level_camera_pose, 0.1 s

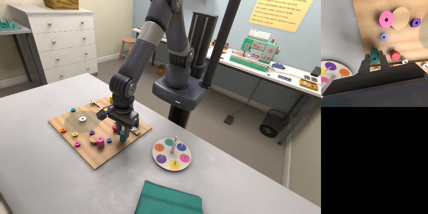R -83 498 476, 0 100 1, -87 0 49, 27. Base. Camera 546, 8 58 81, 99 -14 0
R479625369500600501413500549027 B500500500

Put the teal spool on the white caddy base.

R481619369500600501412500547023
